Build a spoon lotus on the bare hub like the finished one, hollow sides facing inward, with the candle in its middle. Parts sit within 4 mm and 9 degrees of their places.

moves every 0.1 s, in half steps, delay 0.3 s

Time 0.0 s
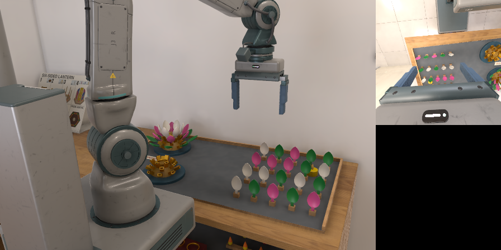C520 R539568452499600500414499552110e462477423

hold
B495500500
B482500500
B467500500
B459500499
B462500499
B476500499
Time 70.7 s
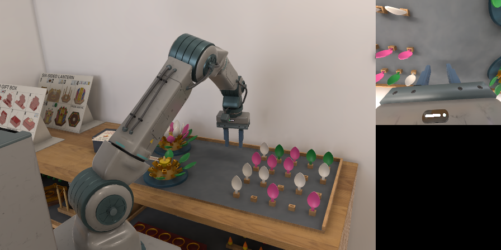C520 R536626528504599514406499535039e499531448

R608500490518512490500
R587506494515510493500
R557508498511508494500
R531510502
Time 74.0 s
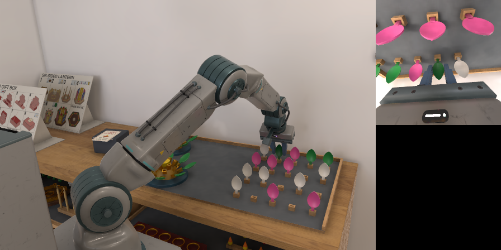C520 R575635529521590538413499549027e515544442

R498446500
R492466500498498500500
R480486502496494503500
R451500502489486506500
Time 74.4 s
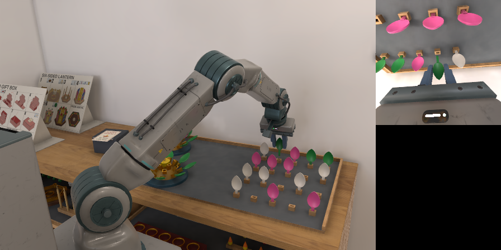C520 R575627528521590539413499549026e513541441

R421500502483478508500
R389500505477472509500e475480509
R370498505471466510500
R362500504469462509500
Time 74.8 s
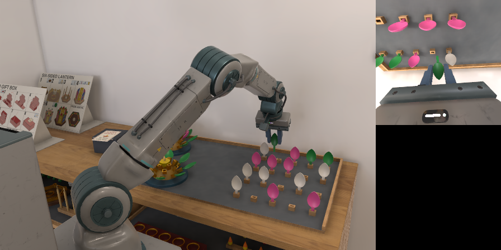C520 R568624529516592535410499543026e511538441

R360498503467462507500
R360498503466462505500
R362496502466462503500
R362496502467462501500
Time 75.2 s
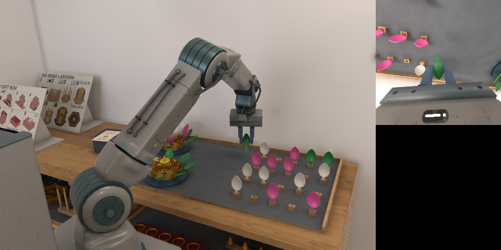C520 R541623530503598518402500519026e504533444

R364496502467462499500
R365496502467462497500e451504549
R368496503468464494500e449508551
R370494505470464492500
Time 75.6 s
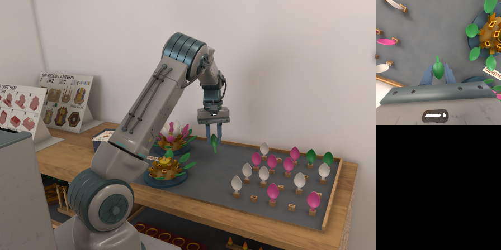C520 R511622530500600494400500491026e494530452

R368494505469462490500
R370504505470462486500
R375516506472464485500
R391534504477470486500
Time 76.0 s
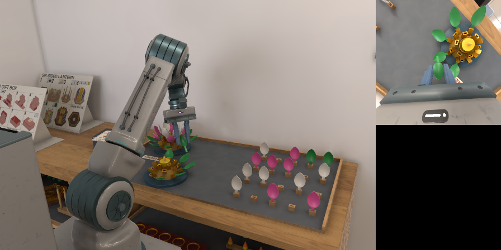C520 R483621531510596473407499464026e482531463

R415548502481476488500
R449544498488484492500
R477528497495490497500
R497514495
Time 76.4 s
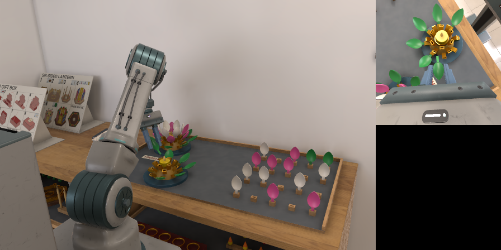C520 R458626532528587460418499442026e467538476

R503506495500500500500
R503502495
R504502497
hold
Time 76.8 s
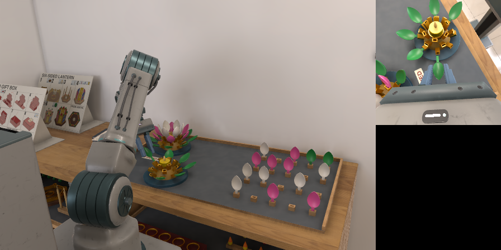C520 R454631531533585458422499437026e462542481

hold
hold
R503502495498502500500
R505506493496504501500
R506508491
